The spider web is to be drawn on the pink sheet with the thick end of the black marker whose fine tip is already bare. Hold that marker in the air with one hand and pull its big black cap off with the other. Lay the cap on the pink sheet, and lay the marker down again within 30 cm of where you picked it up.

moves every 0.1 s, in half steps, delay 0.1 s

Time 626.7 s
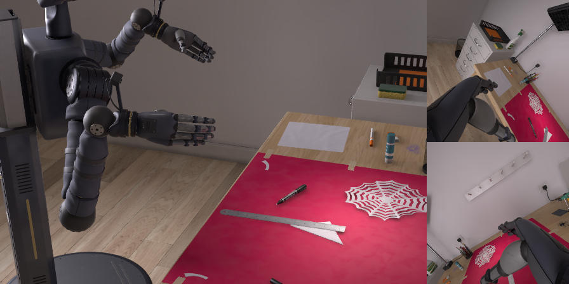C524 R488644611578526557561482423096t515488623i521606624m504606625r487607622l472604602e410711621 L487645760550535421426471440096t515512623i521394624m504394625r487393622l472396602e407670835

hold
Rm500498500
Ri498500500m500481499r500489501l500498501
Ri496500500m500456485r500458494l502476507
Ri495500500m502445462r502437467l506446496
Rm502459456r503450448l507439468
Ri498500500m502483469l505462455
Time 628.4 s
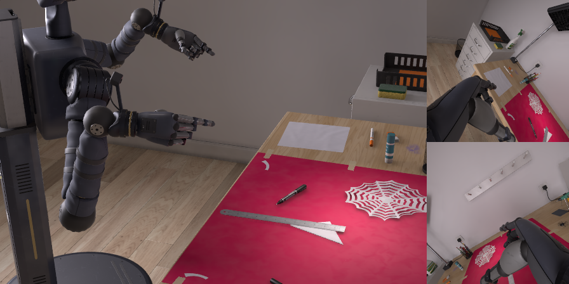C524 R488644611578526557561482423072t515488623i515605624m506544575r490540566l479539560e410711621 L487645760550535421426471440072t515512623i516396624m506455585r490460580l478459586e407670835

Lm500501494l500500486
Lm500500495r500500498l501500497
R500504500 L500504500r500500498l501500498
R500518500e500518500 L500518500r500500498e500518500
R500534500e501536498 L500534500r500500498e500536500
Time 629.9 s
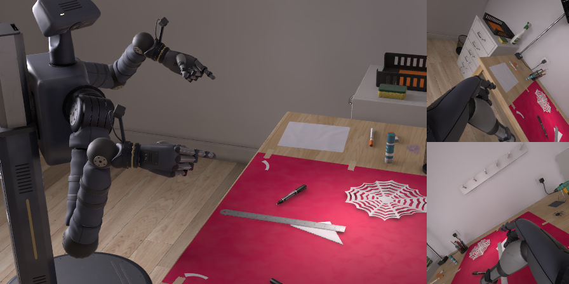C524 R488664611578526557561482423072t515488623i515605624m506544575r490540566l479539560e410731620 L488665760550535421426471439072t515512623i515394624m506456574r490460566l479461560e407690835

hold
hold
R514504503497500505500t500506502i500494502 L507500490506502494500t500494502i500506502
R529506504492500511500t500512501i500489501 L516498479512504486500t500488501i500511501
R548512507489498517500i500488501 L526496468519508481500i500512501
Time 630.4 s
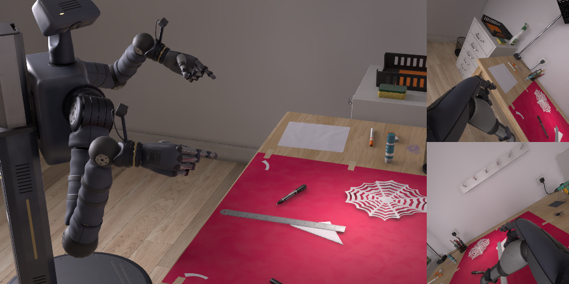C524 R490664611577529556562482424067t515491624i515602625m506544575r490540566l479539560e410731620 L489665758551536422424476439067t515509624i515398625m506456574r490460566l479461560e408690834

R560518511487498520500t500510499i500489496 L532496461524510476500t500490499i500511496
R566520517487500520500t500509495i500488489 L533496459525510475500t500491495i500512489
R566522521487500520500t500511489i500487483 L531496458525510475500t500489489i500513483
R564524525486498522500t501512484i501489487 L531496458526512473500t501488484i501511487
R563526527487498520500t501510487i501490493 L533496459525512475500t501490487i501508493
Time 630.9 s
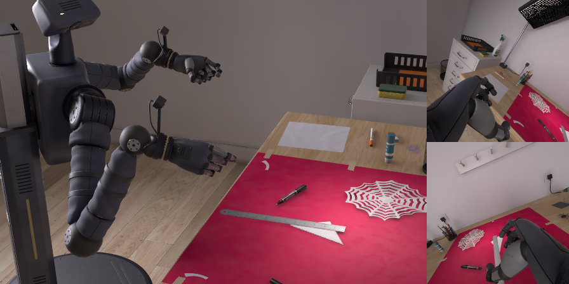C524 R506671616569550552567485427036t516510617i516579611m506544575r490540566l479539560e415722608 L497664747552542426417507445036t516490617i516421611m506456574r490460566l479461560e417690829

R562528528488500518500t501512492i501492498 L533496459525512475500t500493492i500503498
R561530530487500520500t499504497i500498498m500500499r500500499 L533494459525512475500t499497497i500503499
R557532533487500520500t501514495i502488495m500500497r500500497l500501498 L533494459524512476500t500499499i500501500
R556534535486500518500t500502500i500499500m500499500r500499500l501500500 L531496458524512476500t501495499i501505499m500500499r500500498l500500499
R555534536486498518500m500500501r500500501l500500501 L531496458527514476500t501498500i500501500m501500500r500500499
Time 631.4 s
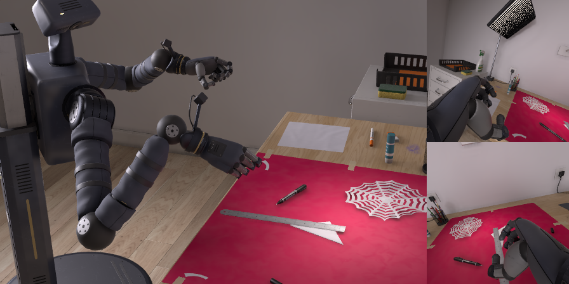C524 R523680624557568545570489429014t517526605i518566605m506544573r490540565l478539558e426710597 L507663736554548431416539461024t516481606i517427607m506456574r490460566l479461560e425689823

R553536537488498518500t500499501i500500501m500500501r500500501l500500501e545440470 L532496461526514477500t500496500i501505499m500500499r500500499
R550538538488498518500t500499501i500501501 L532494461526514477500t500500501i500498501m500500501r500500501
R547540539488500518500 L531494458526516477500
R546542541488500518500 L531494458525516479500t500501500
R544544541487498520500 L531496458526516480500
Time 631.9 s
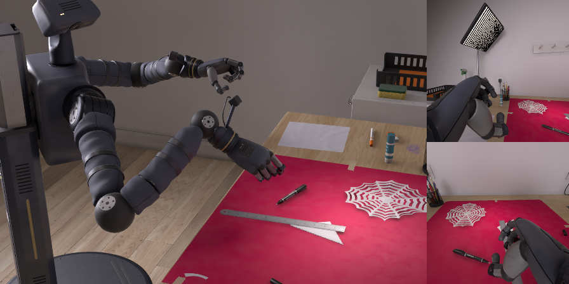C524 R537691635543583537572493431017t517525607i517569608m506543574r490540566l478539559e439693590 L517662724555553436424563487021t517478607i517428608m506456574r490460566l478461559e433683818

R538548543487498520500 L531496458527516478500
R533550545487498520500 L532496461526516480500e524472476
R527548539488498518500e564320520 L530496461524514481500e524478472
R519544533489500517500e563338543 L525496466520514484500e522470476
R511538531492500514500 L519496472518512487500e517470482
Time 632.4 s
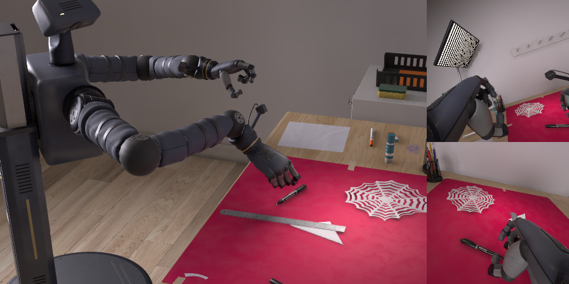C524 R545705645526593525574498433017t517524607i517569608m506543574r490540566l478539559e456656590 L525662713557558442437576515021t517478606i517428608m506456575r490460566l478461559e440675811

R506526523494498511500 L515498481514508491500e510474490
R502512510 L507498490e506484494
R500502504
R499498502500500500500
hold
